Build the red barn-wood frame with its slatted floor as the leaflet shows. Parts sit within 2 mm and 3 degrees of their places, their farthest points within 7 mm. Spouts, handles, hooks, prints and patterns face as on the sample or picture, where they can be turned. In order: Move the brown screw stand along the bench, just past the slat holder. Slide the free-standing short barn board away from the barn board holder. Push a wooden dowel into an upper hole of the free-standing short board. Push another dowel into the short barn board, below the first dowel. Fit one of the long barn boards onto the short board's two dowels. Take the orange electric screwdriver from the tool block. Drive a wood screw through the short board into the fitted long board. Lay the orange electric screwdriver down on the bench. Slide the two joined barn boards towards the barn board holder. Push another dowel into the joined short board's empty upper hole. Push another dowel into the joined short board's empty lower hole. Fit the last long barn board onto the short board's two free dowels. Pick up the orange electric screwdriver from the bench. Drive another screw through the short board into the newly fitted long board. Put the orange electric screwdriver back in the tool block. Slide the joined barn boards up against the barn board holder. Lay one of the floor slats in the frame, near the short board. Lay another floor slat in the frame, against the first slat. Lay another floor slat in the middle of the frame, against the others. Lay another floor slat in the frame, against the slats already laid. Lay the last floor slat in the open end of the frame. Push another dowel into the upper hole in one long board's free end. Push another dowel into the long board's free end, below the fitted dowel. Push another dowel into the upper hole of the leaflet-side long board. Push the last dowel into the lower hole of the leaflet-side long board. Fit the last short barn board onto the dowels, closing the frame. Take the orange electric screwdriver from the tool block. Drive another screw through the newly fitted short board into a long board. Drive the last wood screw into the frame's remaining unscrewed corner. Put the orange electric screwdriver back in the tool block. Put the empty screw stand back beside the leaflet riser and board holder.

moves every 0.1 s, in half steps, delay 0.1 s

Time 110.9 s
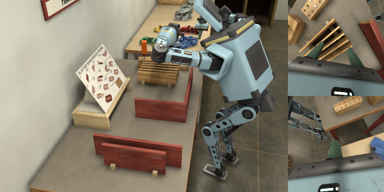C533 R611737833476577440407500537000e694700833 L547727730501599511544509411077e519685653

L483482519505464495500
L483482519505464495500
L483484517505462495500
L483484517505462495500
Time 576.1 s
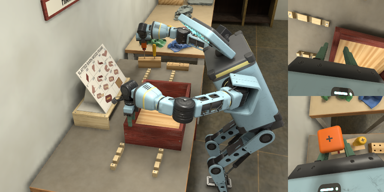C533 R493729797503580561600500496042e564691738 L477743558500600500524500597050e540691512

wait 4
R502496500
hold
hold
R500498500
R500500500
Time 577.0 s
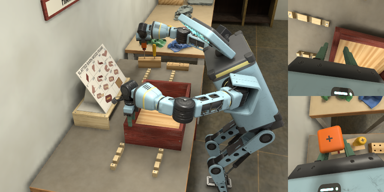C533 R493729797503580561600500496042e565691738 L477743558500600500524500597050e540691512

R500506500
R502518500
R502530500500500500500
R502538500
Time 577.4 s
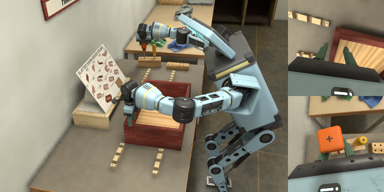C533 R493731797503580561600500496042e565692738 L477743558500600500524500597050e540691512

R500540500e500512500
R500538500
R500526500
R502518500
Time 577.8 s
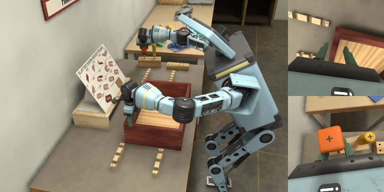C533 R493740797503580560600500496042e565696739 L477743558500600500524500597050e540691512

R502510500
R502504500
R500504500
hold
